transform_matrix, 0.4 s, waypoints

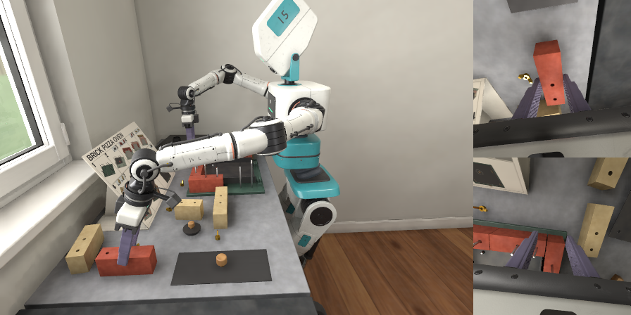R 520 -81 109, 0 0 -100, -1 -100 0, 59. L 606 578 56, 34 0 -94, 0 100 0, 44. Base. Camera 321 1106 521, -1 -93 -37, -100 3 -3
right matrix: 1.000 -0.014 0.001 0.520 -0.014 -1.000 -0.004 -0.081 0.001 0.004 -1.000 0.109; gripper: 0.059
left matrix: -0.940 0.000 0.341 0.606 0.000 1.000 0.001 0.578 -0.341 0.001 -0.940 0.056; gripper: 0.044
base: 0.000 0.000 0.000

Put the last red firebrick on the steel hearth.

right matrix: 1.000 -0.013 0.001 0.520 -0.013 -1.000 -0.004 -0.081 0.001 0.004 -1.000 0.109
left matrix: -0.940 0.000 0.340 0.606 0.000 1.000 0.000 0.578 -0.340 0.000 -0.940 0.067; gripper: 0.034
